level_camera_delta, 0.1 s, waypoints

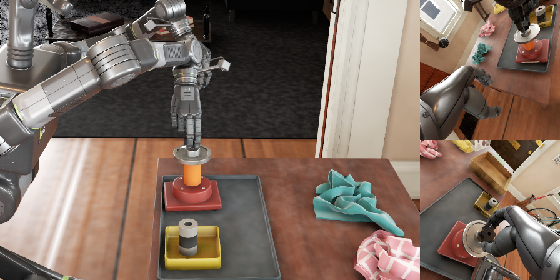R -29 753 1464, 0 100 0, 7 0 -100, 35, tips 13 22 124, 24 71 125, 6 72 125, -10 41 58, -22 40 52. L -37 706 1745, 0 100 0, -74 0 67, 56, tips 15 -11 125, 23 -82 126, 6 -82 125, -10 -40 66, -22 -39 59. Base. Camera 945, 1 46 89, 100 -2 0

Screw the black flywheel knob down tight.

R499499499500494501502t501498500i500502500m500500500r500500501l500500501 L499499500499501501501t500500500i500500500m500499500r500500500l501500500 B500500500
